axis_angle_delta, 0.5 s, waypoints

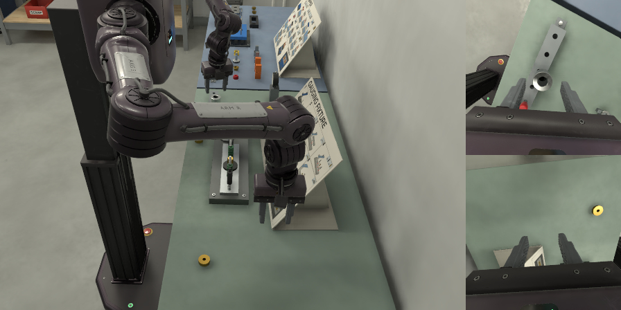R 414 -392 1042, 0 0 -100, -100 0 0, 50. L 238 342 955, -6 17 -98, 94 33 0, 58. Base. Camera 308 -1025 1754, 0 77 -64, 100 2 3

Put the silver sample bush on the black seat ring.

right position: 0.0 0.0 0.0
left position: -0.1 -0.1 -4.0
base: 0.0 0.0 0.0
